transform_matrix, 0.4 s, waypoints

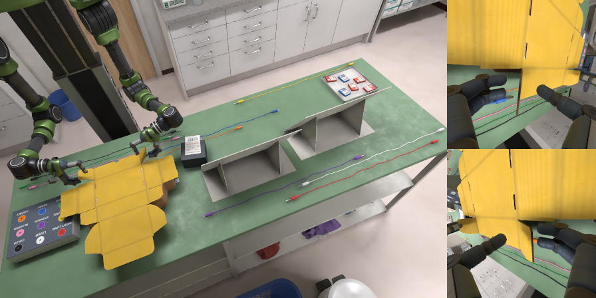R 454 -121 117, 24 59 -77, -4 -79 -61, 44, tips 0 -31 129, 12 30 131, -12 30 130. L 470 155 117, 17 -62 -77, -5 -79 62, 44, tips 0 31 129, 12 -30 130, -12 -30 131. Base. Camera 1289 301 1078, -57 17 -81, 41 91 -9
right matrix: 0.969 -0.044 0.245 0.454 -0.183 -0.790 0.585 -0.121 0.168 -0.612 -0.773 0.117; gripper: 0.044; thumb: 0.000 -0.031 0.129; index: 0.012 0.030 0.131; middle: -0.012 0.030 0.130
left matrix: 0.984 -0.050 0.173 0.470 0.069 -0.785 -0.615 0.155 0.166 0.617 -0.769 0.117; gripper: 0.044; thumb: 0.000 0.031 0.129; index: 0.012 -0.030 0.130; middle: -0.012 -0.030 0.131
base: 0.000 0.000 0.000

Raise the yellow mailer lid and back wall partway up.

right matrix: 0.969 -0.046 0.241 0.452 -0.178 -0.809 0.560 -0.153 0.169 -0.586 -0.793 0.153; gripper: 0.045; index: 0.012 0.031 0.131; middle: -0.012 0.031 0.130
left matrix: 0.983 -0.051 0.175 0.471 0.063 -0.806 -0.589 0.187 0.172 0.590 -0.789 0.153; gripper: 0.045; thumb: 0.000 0.032 0.129
